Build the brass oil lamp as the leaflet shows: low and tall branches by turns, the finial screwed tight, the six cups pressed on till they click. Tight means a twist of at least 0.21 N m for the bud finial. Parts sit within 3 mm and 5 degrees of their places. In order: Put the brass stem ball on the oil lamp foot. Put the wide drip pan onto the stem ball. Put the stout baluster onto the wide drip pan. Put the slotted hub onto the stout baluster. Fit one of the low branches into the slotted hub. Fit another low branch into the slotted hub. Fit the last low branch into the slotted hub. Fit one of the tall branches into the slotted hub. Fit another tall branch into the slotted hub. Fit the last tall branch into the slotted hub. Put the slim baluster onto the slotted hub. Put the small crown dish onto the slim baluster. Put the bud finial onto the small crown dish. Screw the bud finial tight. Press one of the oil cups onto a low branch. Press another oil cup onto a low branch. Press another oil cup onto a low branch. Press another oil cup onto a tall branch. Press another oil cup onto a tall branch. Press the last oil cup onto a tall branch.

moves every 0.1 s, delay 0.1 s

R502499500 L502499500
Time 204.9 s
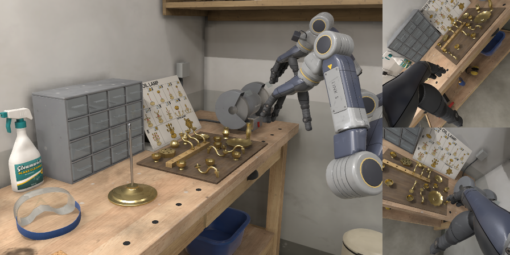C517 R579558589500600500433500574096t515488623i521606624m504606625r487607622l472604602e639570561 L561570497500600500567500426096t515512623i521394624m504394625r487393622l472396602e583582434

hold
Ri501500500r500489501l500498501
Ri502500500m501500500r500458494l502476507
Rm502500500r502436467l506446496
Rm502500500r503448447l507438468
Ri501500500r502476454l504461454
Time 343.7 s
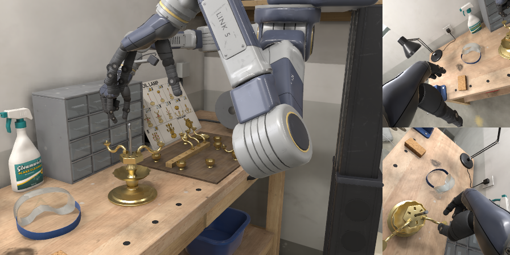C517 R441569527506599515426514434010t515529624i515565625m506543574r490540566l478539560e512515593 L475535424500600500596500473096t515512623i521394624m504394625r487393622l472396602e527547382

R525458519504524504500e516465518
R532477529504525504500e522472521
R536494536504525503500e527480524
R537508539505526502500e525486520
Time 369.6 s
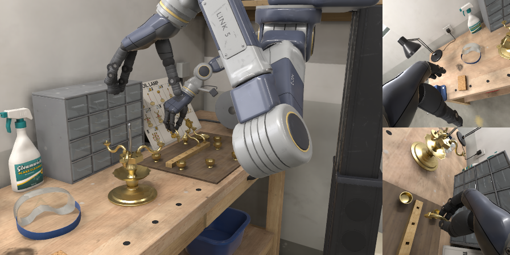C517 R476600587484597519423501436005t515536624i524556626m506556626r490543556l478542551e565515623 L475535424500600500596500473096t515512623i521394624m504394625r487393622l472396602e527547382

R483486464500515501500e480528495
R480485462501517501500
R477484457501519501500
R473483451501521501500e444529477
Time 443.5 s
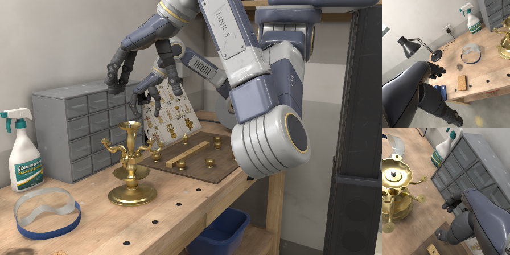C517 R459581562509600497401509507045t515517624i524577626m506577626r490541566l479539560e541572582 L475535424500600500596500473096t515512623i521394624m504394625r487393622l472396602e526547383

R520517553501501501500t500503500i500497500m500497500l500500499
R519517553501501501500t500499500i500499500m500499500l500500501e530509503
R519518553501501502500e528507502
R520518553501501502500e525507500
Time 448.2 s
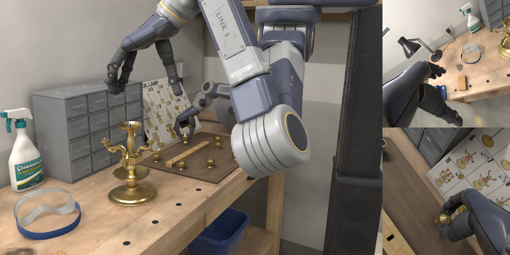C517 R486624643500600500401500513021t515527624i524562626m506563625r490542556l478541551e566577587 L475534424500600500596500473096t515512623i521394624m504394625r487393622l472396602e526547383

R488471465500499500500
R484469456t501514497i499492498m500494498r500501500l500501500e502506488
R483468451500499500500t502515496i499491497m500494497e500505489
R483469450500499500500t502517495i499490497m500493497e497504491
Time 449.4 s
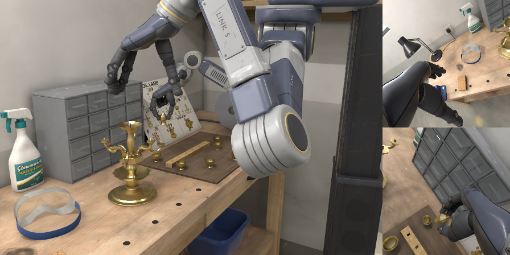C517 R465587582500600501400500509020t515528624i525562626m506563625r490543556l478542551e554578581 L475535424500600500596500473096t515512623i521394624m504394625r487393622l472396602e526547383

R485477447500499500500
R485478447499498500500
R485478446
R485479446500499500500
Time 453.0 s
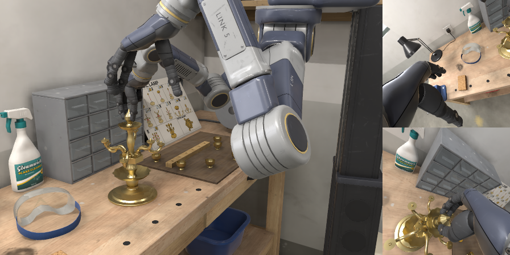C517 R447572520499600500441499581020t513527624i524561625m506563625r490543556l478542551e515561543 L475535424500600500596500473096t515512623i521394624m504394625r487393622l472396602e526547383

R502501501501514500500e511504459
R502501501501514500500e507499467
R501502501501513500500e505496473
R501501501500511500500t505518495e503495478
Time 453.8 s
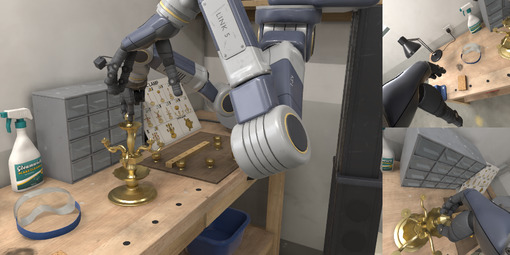C517 R448572520500600501464499593020t515527624i524561625m506563625r490543556l478542551e519560526 L475535424500600500596500473096t515512623i521394624m504394625r487393622l472396602e526547383

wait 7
Rt504517495
Rt502508498i499496499m500497499
Rt500499500i500501500m500501500
Rt500498500i500502500m500502500
Rt500497500i500503500m500503500
Rt500497500i500504500m500504500
Rt500494500i500509500m500507500r500499502l500499502
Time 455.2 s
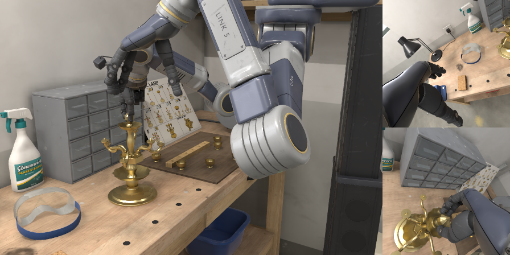C517 R447572521499600501464499593027t515524624i524564625m506566625r490543556l478542551e519560526 L475535424500600500596500473096t515512623i521394624m504394625r487393622l472396602e526547383

Rt500497500r501497504
Rm500504500r500498506l501498505
Rt501501500r500499504l501499504
Rl500500503
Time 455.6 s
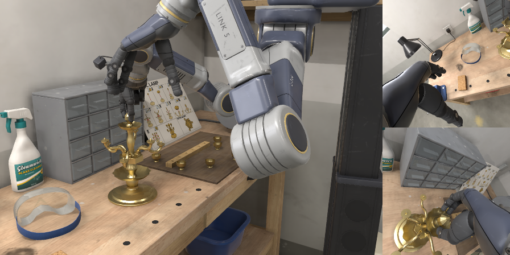C517 R448572521499600501464499593036t515521624i524572625m506572625r490540562l478540556e519560526 L475535424500600500596500473096t515512623i521394624m504394625r487393622l472396602e526547383

R502500501500495500500r500500502l500500502
R502502500499486500500r500499503
R502502501499474499500r500500502
R501500501498461499500r500500502l501500501
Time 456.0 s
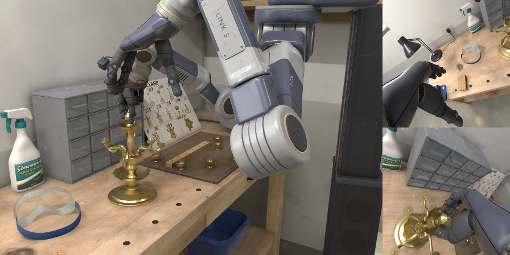C517 R448573520500600500445500583036t515521624i524572625m506572625r490540564l478540558e521564529 L475535424500600500596500473096t515512623i521394624m504394625r487393622l472396602e526547383

R501499501498452499500r500500502
R502499501498449498500r500500502l500500501
R502500501499447498500
R501500501499447498500l500499501
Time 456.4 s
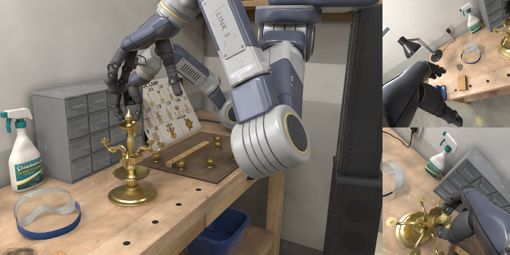C517 R448573520504600499403504522036t515521624i524572625m506572625r490540566l478540559e526571538 L475534424500600500596500473096t515512623i521394624m504394625r487393622l472396602e526547383

R501499500499447497500
R501499500500446497500
R501499500500446498500
R502499500500447498500
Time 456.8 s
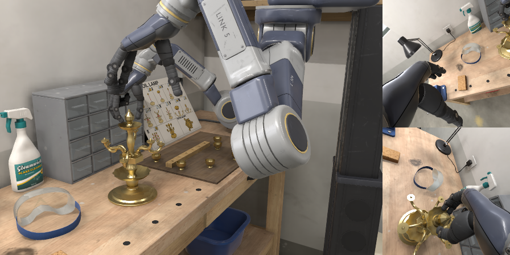C517 R448573520507600505417508445036t515521624i524572625m506572625r490540566l478539559e522569546 L475535424500600500596500473096t515512623i521394624m504394625r487393622l472396602e526547383

R502499501501447498500
R502499501502446498500
R502499500502446499500
R503499500502447500500
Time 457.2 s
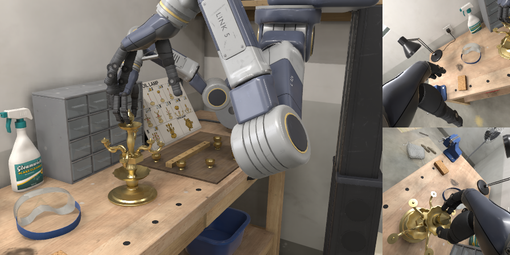C517 R448573520502599512484512402036t515521624i524572625m506572625r490540566l478539559e512557550 L475535424500600500596500473096t515512623i521394624m504394625r487393622l472396602e526547383

R503499500502447500500
R503499501502447501500
R503499501501450501500e482462500
R503499501501455501500e485461507
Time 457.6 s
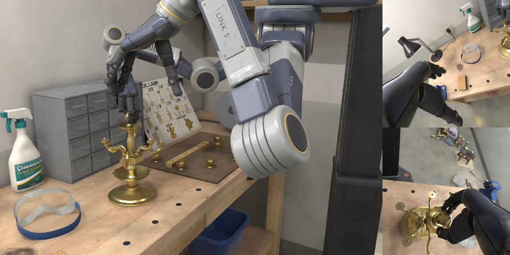C517 R448573520491599513558515420036t515521624i524572625m506572625r490540566l478539559e503542550 L475535424500600500596500473096t515512623i521394624m504394625r487393622l472396602e526547382

R503499503501467501500e489468508
R502499503500479501500e494478504
R502499502500489501500
hold
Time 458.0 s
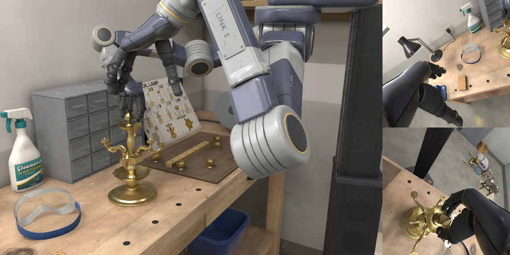C517 R448572521486598510582517446036t515521624i524572625m506572625r490540566l478539559e500532553 L475535424500600500596500473096t515512623i521394624m504394625r487393622l472396602e526547382

hold
hold
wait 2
R503500501
hold
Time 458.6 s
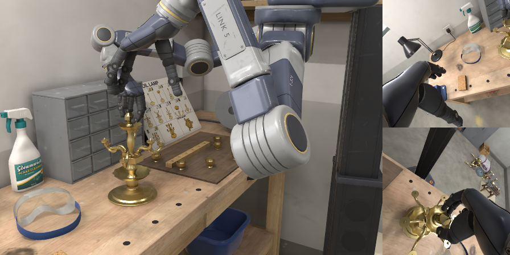C517 R448572520486598510583517446036t515521624i524572625m506572625r490540566l478539559e500533553 L475535424500600500596500473096t515512623i521394624m504394625r487393622l472396602e526547383

hold
R502499500i499499500
Rt500505500i499495500m500495500
hold
Ri500495500
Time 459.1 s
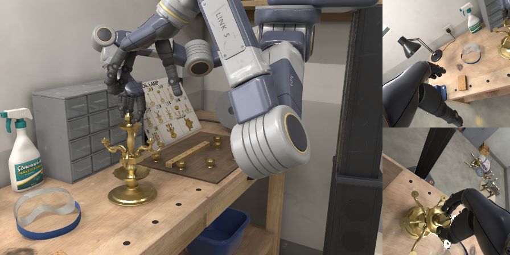C517 R448572520486598510582517446029t515525624i523568625m506568625r490540566l478539559e500533553 L475535424500600500596500473096t515512623i521394624m504394625r487393622l472396602e526547383

Rt500504500i500495500m500495500
Ri500495500m500495500
Rt500499500i500495500m500495500
Rt500503499i500498499m500499499
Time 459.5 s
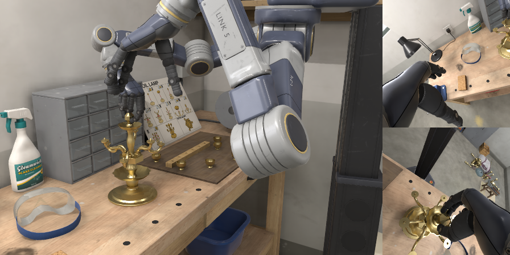C517 R448572520486598510583517446024t515526625i524565626m506565626r490540566l478539559e500533553 L475535424500600500596500473096t515512623i521394624m504394625r487393622l472396602e526547382

Rt501511497i499496498m500497498r500500498l501500498
Rt501518495i499494498m500494497r500500497
Ri499493498m500493497l501501497
R502499501500505500500i499492498m500492497r500500497
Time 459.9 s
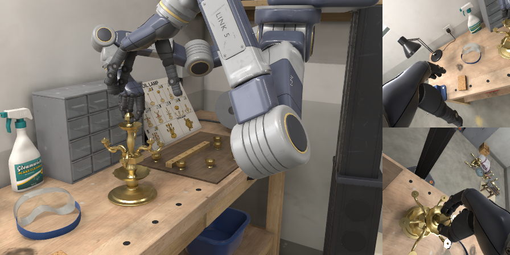C517 R448572520486599510583517446021t515528624i524564625m506565625r490540564l479539557e500533553 L475535424500600500596500473096t515512623i521394624m504394625r487393622l472396602e526547383

R502499500500513500500r500500497l501500498
R502499500500524500500r500500497l500500498
R501499500500536500500t502516496r500500497l500500498e508517518
R501499500500544500500
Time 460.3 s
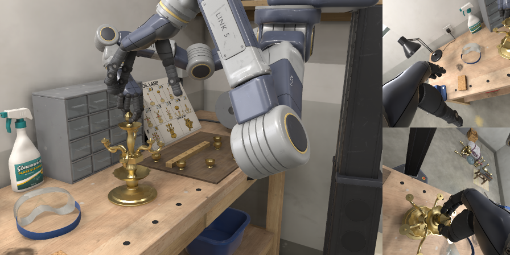C517 R448572520490599514559517421021t515528624i524564625m507565625r490540561l479540555e502538558 L475535424500600500596500473096t515512623i521394624m504394625r487393622l472396602e526547382

R501499500500548501500r500501497l500501498
R500499500500550501500
R500499500500551500500
R500499501500551500500r500501498l500501498
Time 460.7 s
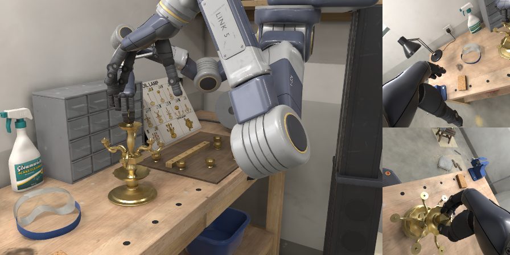C517 R448572520502598517489518402021t515528624i524564625m507565625r490540558l479541553e509551564 L475535424500600500596500473096t515512623i521394624m504394625r487393622l472396602e526547382

R500499501500551500500
R500500501500551500500
R500500501500551500500t503516495r499501499
R501499502500551499500
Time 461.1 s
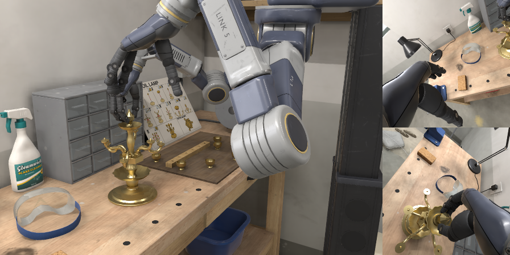C517 R448572520513599511424517438021t515528624i524564625m507565625r490541556l478542551e516560564 L475535424500600500596500473096t515512623i521394624m504394625r487393622l472396602e526547383

R501499502500551499500
R501500501500551500500
R501499502501551500500e495499485
R502499502501551499500
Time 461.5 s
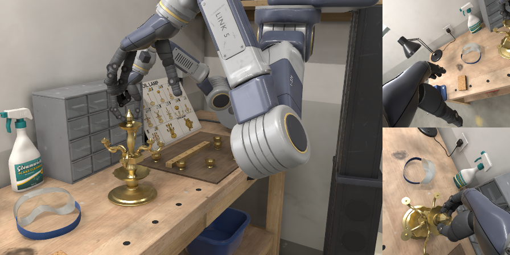C517 R448572520517599498402517509021t516528624i524564625m507565625r490542556l478542551e516562558 L475535424500600500596500473096t515512623i521394624m504394625r487393622l472396602e526547382

R502500502501551499500
R502499501500540499500
R502499501500524500500
R502499501500515500500
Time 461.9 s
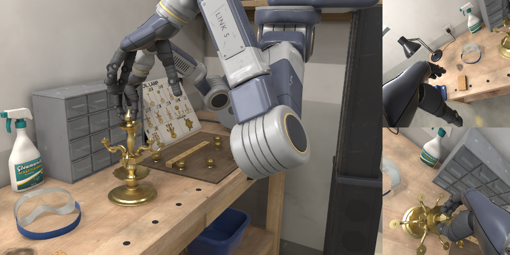C517 R448573520513598488423517561021t516528624i524564625m507565625r490542556l478542551e514560551 L475535424500600500596500473096t515512623i521394624m504394625r487393622l472396602e526547382

R502499501500512499500
R501499501500511499500
R501499500500511500500
R501497498500510500500e489483512
